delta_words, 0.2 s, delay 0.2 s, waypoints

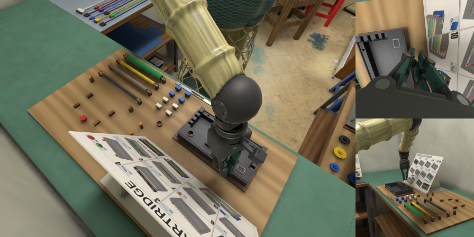R 129 482 151, 10 97 -21, -90 0 -43, 11. Camera 585, 1 85 52, 100 -1 0

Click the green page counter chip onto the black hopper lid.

R right 17 down 1 near 1 ccw 16 close 11
